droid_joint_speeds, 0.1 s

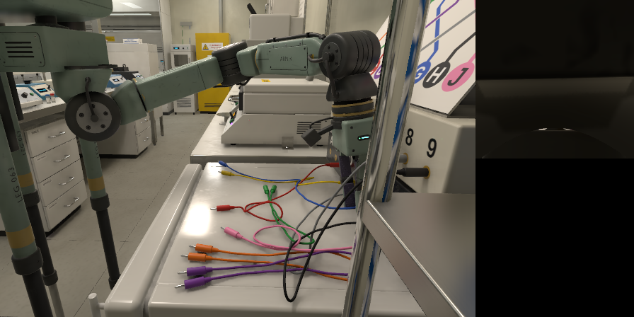R joints -35 107 88 92 -101 -82 -63, 793 -137 72, 18 -9 -98, 8 -99 10, 13. Torso joints 618. Base. Camera 638 -609 309, -12 94 -33, 99 13 0

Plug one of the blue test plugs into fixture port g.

[0.00, 0.00, 0.00, 0.00, 0.00, 0.00, 0.00, 0.79, 0.000, 0.000, 0.000, 0.00]
